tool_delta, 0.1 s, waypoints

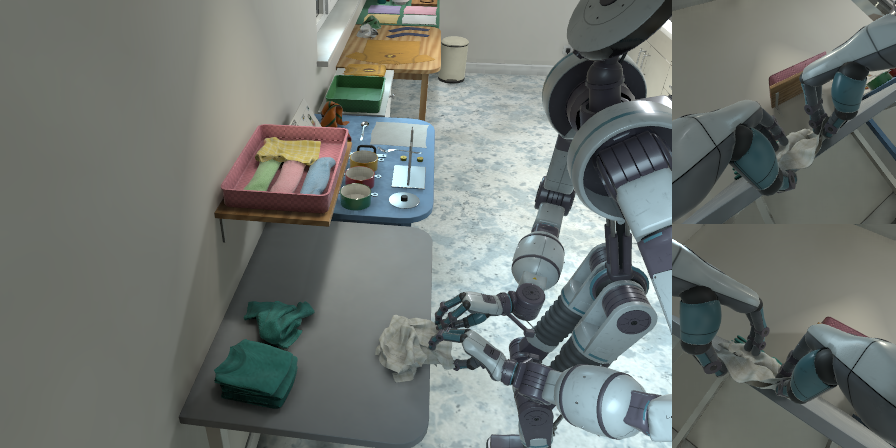R 287 1129 1173, -80 60 -9, -59 -80 -8, 0, tips 20 47 154, 29 64 155, 4 61 155. L 274 1136 1077, -70 60 39, 52 80 -30, 47, tips 21 -24 153, 30 -92 155, 6 -92 154. Base. Camera 1892, -1 56 83, 100 1 0

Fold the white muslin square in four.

R500501500t505534485i500477489m503489494 L500502497500499500497t500500501i500501500m500501500 B500500500
